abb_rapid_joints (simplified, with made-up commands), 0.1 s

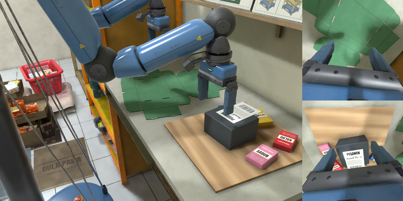R joints 32 16 98 0 -114 -32, 453 -452 1015, 0 1 -100, 0 100 1, 94. L joints -28 29 86 0 -115 28, 531 -26 1060, 0 0 -100, 0 100 0, 94. Torso joints 822. Base. Camera -17 -948 1401, 41 77 -48, 86 -50 -6
T_ROB_R: MoveAbsJ [32.0,15.8,97.7,0.1,-113.5,-32.0], v10, fine, tool0;
T_ROB_R: g_MoveTo 94.0;
T_ROB_L: MoveAbsJ [-27.9,28.6,85.9,-0.1,-114.5,27.8], v10, fine, tool0;
T_ROB_L: g_MoveTo 94.0;
Set_torso [822.0];
Set_base [0.0,0.0,0.0];

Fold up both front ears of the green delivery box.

T_ROB_R: MoveAbsJ [31.9,15.7,97.8,0.0,-113.6,-31.9], v20, fine, tool0;
T_ROB_L: MoveAbsJ [-27.8,28.5,86.0,0.0,-114.5,27.8], v20, fine, tool0;
Set_base [0.3,1.4,0.0];
